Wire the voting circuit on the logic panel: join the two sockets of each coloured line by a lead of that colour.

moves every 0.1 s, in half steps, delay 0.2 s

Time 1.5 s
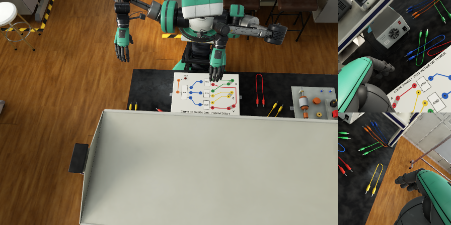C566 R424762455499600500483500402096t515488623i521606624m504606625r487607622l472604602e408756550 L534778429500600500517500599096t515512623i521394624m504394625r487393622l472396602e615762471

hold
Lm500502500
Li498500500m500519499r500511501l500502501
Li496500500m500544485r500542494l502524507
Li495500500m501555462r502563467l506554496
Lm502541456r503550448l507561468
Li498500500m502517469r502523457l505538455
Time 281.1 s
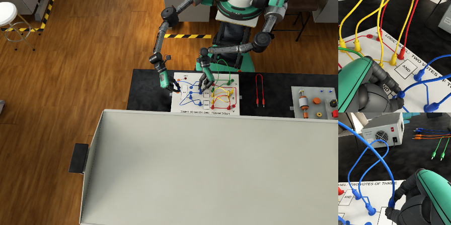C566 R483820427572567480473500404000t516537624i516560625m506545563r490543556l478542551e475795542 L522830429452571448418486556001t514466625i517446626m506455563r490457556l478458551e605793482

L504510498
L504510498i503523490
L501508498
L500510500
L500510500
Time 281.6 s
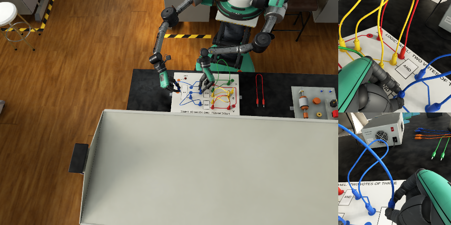C566 R483820427572567480473500404000t516537624i516559625m506545563r490543556l478542551e475795542 L522831429452571448418486556001t514466625i517446626m506455563r490457556l478458551e606794482

L500510500
hold
hold
L501502498t501483495i501516494
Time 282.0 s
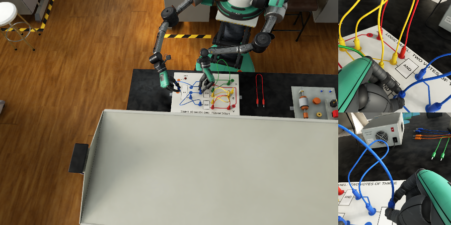C566 R483820427572567480473500404000t516536624i516559625m506545563r490543556l478542551e475795542 L522831429452571448418486556001t515467625i518446626m506455563r490457556l478458551e606794482

L500498497t500494498i500506498
L498496499504500495500t500501500i501500500
L497492500509500492500i501499500
L494482498511498489500t501502500i501499500
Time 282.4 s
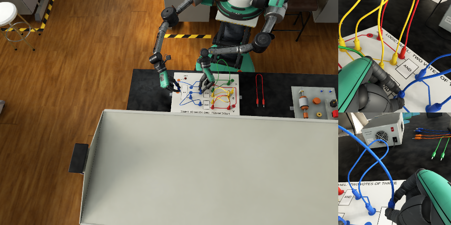C566 R483820427572567480473500404000t516536624i516559625m506545563r490543556l478542551e475795542 L522831429452571448418486556002t515467625i516446626m506455563r490457556l478458551e606794482

L492474497511500489500t500494499i499506498m500501511r500502510l501503509
L492476497511500489500t501489498i500511497m500501510r500502509l501503508e473470512
L497484498511500489500t501486496i501515495m500501505r500501504l500501504e476470511
Rt500517494 L498492499508500493500t501492498i502511497m500500497r500500497l500499498e484478508
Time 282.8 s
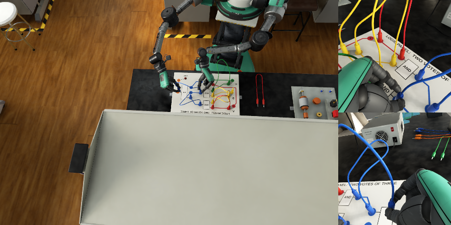C566 R483820427572567480473500404000t516536624i516559625m506545563r490543556l478542551e475795542 L521829428458578453417488555004t515468625i517444627m506456565r490458558l479459553e601791484

Lt501492498m500500497r500500497e493486502
Lt502491498i502510497m500500497r500500497l501499498
Lt502490497i502512496m500500497r500500497l501499498
L500500500t502488496i502513495l500499498
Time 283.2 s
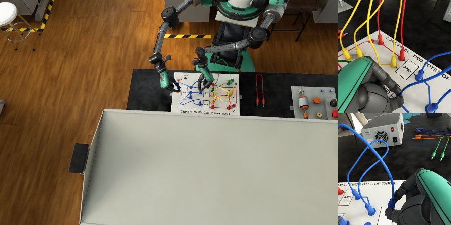C566 R483820427572567480473500404000t516537624i516559625m506545563r490543556l478542551e475795542 L521827428462583458417489554000t514464624i517447626m506456569r490459561l478460556e598786486

L500502500t502487496i502514495m500500497r500499497l500500498
L500506500m500500497l500500498
L500510500m500499498r500499498l500499498
L499516502m500499498r500499498
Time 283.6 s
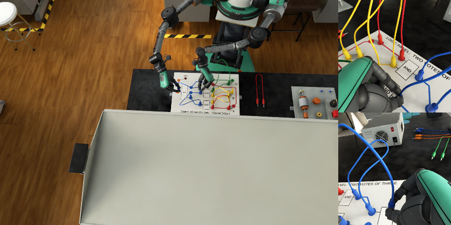C566 R483820427572567480473500404000t516537624i516559625m506545563r490543556l478542551e475795542 L521827428462582458417489554000t514463625i517448626m506456565r490459558l478459553e598786486

L499520502
L500524500
L500530500
L499532502
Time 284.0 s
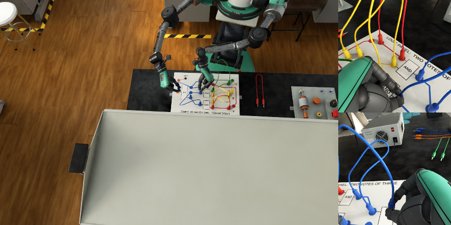C566 R484820428571567480473500404000t516537624i516559625m506545563r490543556l478542551e475795542 L521828428461582457417489554000t515464625i517449626m506455563r490458556l478458551e598787486

L497536500
L497536498
L496536499t499489497i501509497m500500501r500499500
L494538498t499489497m500500502r500500502l501501501
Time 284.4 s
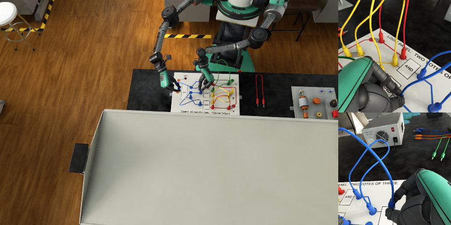C566 R484820428571567480473499404000t516537624i516559625m506545563r490543556l478542551e475795542 L522829429461581457417489554000t516465625i517450625m506455563r490458556l478458551e599788485

L494536498
Lm500500503r500501502l501501502
hold
L494532498
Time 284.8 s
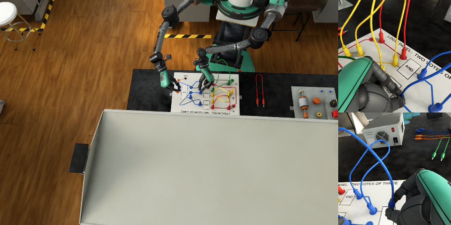C566 R484819428571567480473499404000t516537624i516559625m506545563r490543556l478542551e475795542 L522830429461581456417489554000t517466625i517451625m506455565r490458558l479459552e599788485

L496518499
L500504500m500501501r500500501l500500501
L500500500t499492498i500502499m500501502r500500502l500500502
Lt499500499i499492501m500501505r500501504l501502503
Lt499506499i498482501m500500506r500500504l501502504
